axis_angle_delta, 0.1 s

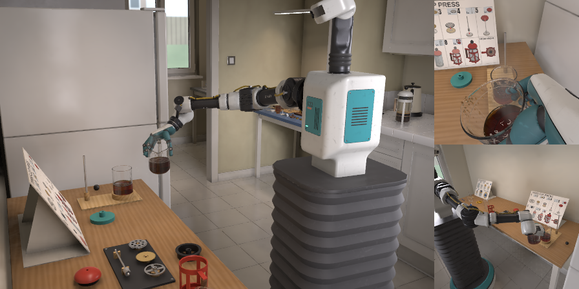R 405 -640 184, 20 55 -81, 94 -34 0, 89, tips 13 -6 124, 21 100 126, 4 95 126, -13 93 121, -28 95 107. Base. Camera 786 1083 686, -34 -91 -26, -94 35 1

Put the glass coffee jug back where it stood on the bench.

position: -1.4 3.3 0.0; rotation: 0.45 -0.13 0.88 9.6; gripper: 7.4; thumb: 0.3 3.6 0.1; index: -0.1 -1.7 0.2; middle: 0.0 -0.4 0.0; ring: 0.0 -0.1 0.0; little: 0.0 0.0 0.0
base: 0.0 0.0 0.0
